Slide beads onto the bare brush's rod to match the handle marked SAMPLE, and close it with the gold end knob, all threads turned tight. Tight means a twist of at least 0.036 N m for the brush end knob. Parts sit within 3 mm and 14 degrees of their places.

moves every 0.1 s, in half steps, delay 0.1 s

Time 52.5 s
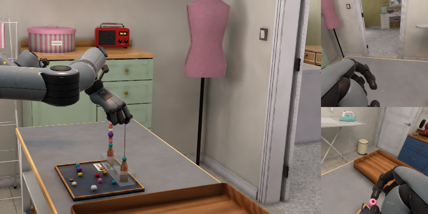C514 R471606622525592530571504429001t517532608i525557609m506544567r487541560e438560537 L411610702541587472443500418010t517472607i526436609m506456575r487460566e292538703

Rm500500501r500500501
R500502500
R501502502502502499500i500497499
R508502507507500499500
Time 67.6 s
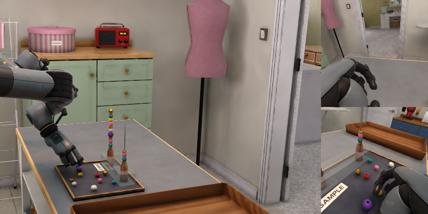C514 R429652642533591527557504418014t517525608i526568609m506544575r487540566e426570579 L412610702541587472443500418010t517472607i526436609m506456575r487460566e292538704

hold
hold
R509510498
R515520496
R514524499
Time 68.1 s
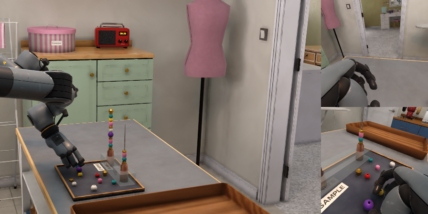C514 R430653642533591527557504418014t517525608i526568609m506544575r487540566e426570579 L411610702541587472443500418010t517472607i526436609m506456575r487460566e292538704

R511524501
R507520502
R501516502
hold
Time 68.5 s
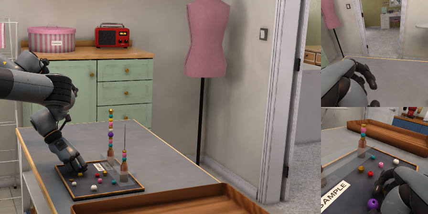C514 R432658642533591527557504418014t517525608i526568609m506544575r487540566e426573579 L411610702541587472443500418010t517472607i526436609m506456575r487460566e292538704

hold
Rt501503500i500497500
Rt500505500i499495500
hold
Ri500495500
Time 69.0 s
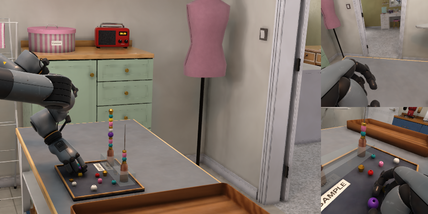C514 R432658642533591527557504418011t517527608i526566609m506544575r487540566e425573579 L411610702541587472443500418010t517472607i526436609m506456575r487460566e292538704

Ri499495500
R502502499t500501500i499495500
Ri500500499
R500502500t501500499i500499499
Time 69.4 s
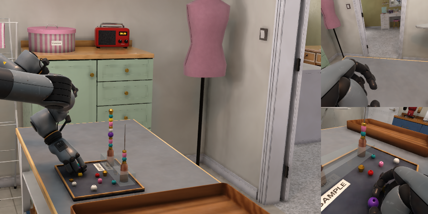C514 R432658642533591527557504418006t517530608i525560609m506544575r487540566e425573579 L411610702541587472443500418010t517472607i526436609m506456575r487460566e292538704

Rt501502498i500498498m500500497r500500497
hold
R500498500t500503499i499496499m500500497r500500497
R500490497500498500500m500500497r500500497
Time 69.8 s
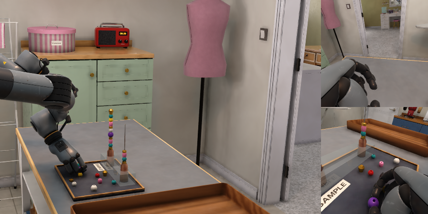C514 R433658642533591527557504418006t517530607i525560609m506544572r487540564e425573579 L411610702541587472443500418010t517472607i526436609m506456575r487460566e292538704

R501482494m500500497r500500497
R507468487500498500500t501503499i500496498m500500497r500500497
R515454480500496500500t501504499m500500497r500501498
R529440472500494500500r500501498
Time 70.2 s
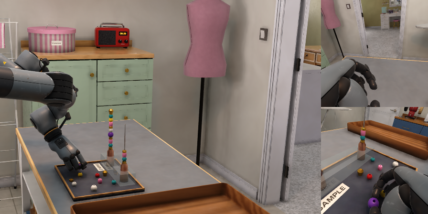C514 R433654641532591527558504419005t517530607i525559609m506544569r487540561e427570577 L411610702541587472443500418010t517472607i526436609m506456575r487460566e292538704

R541432465500492500500
R549430461500492500500
R553430461500490500500
R557430460500490500500
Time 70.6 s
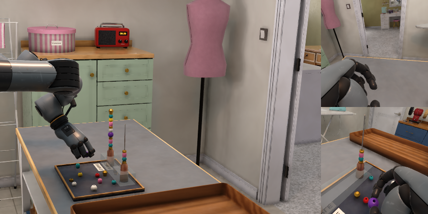C514 R441639634531590530562504422005t517530607i525559609m506544567r487541559e434558566 L411610702541587472443500418010t517472607i526436609m506456575r487460566e292538704

R557432460500490500500
R557434462500490500500
R561434464500490500500
R562434469500490500500
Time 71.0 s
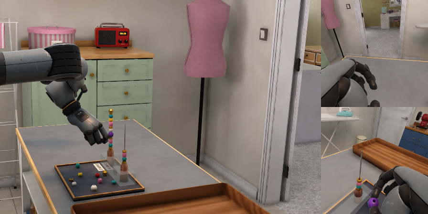C514 R454624625528590532569505427005t517530607i525559609m506544567r487541559e437546550 L411610702541587472443500418010t517472607i526436609m506456575r487460566e292538704

R561438474498492501500
R554446485498494501500
R545456495499496498500
R529472505
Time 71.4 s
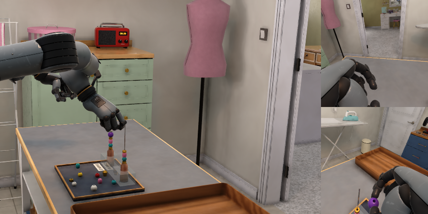C514 R467610620525591534573505432005t517530607i525559609m506544567r487541559e436539538 L411610702541587472443500418010t517472607i526436609m506456575r487460566e292538704

R519484508
hold
R503500500502498499500
hold
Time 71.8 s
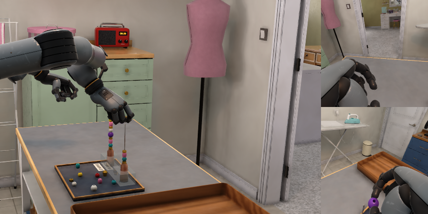C514 R471605621526591533574504433005t517530607i525559609m506544567r487541559e436537538 L411610702541587472443500418010t517472607i526436609m506456575r487460566e292538704

R499502498500500500500
R501502502
R509502511503500500500
R512502518506500501500
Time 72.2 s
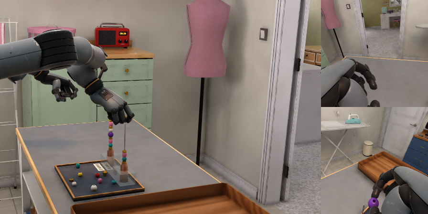C514 R472606621526590534574504433005t517530607i525559609m506544567r487541559e436538538 L411610702541587472443500418010t517472607i526436609m506456575r487460566e292538704

R511502514
R506502508503500500500
R504504505
R501504502
